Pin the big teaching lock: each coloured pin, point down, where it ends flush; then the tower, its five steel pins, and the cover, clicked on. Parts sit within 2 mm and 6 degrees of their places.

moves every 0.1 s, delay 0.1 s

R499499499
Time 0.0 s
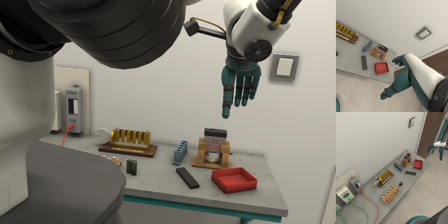C517 R540541404500600500534500594096t515488623i521606624m504606625r487607622l472604602e553442321

Rm500498500
Ri498500500m500481499r500489501l500498501
R498498500i496500500m500456485r500458494l502476507
Ri495500500m502445462r502437467l506446496
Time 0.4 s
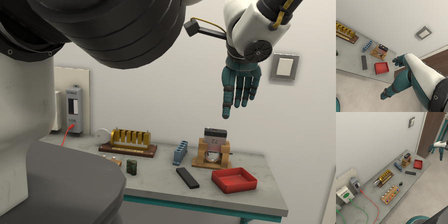C517 R540542404500600500534500594096t515488623i520606624m504593625r487599622l472602603e553442321

Rm502460457r503450448l507440468
Ri498500500m502484470l505463455
Rm501496488l501490465
Rm500499494l500500486
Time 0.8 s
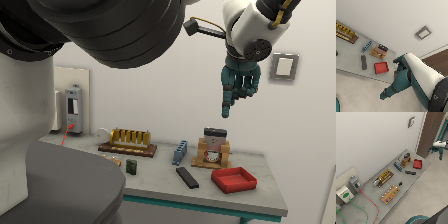C517 R540541404500600500534500594071t515488623i516605624m506544580r490539572l479538570e553442321

Rm500500495r500501495l500501494
B500503503
Rr500500498 B499512510
Rr500500499 B499524519
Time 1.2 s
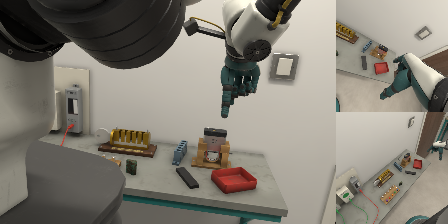C517 R539541404499600500533500594072t515488623i515606624m506544574r490540567l479539560e552442322

B498536528
B497545536
B496553543
B495558547
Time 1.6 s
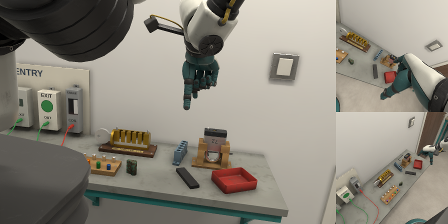C517 R514541417500600500524500597072t515488623i515606624m506544574r490540566l479539560e536440335

B495560548
B495558547
B495557546
B496551542
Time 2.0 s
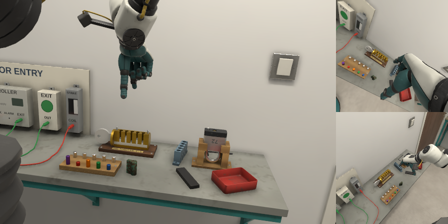C517 R474541432500600500510500600072t515488623i515606624m506544574r490540566l479539560e510442352

B497542535
B498534528
B499523519
B499511509
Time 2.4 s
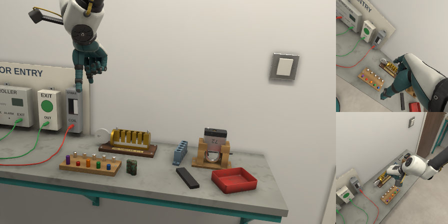C517 R445541439500600500500500600072t515488623i515606624m506544574r490540566l479539560e488442364

hold
hold
hold
hold
